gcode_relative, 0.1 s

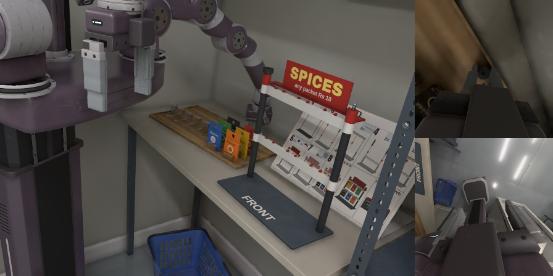R 298 -185 419, 1 1 -100, 0 -100 -1, 94. L 229 712 31, -14 27 -95, 90 44 0, 29. Base. Camera 652 -611 601, -39 82 -41, 88 47 10

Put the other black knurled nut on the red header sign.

T2 G91 G1 X0.1 Y0.0 Z5.7 A0.0 B0.0 C0.0 S1.0
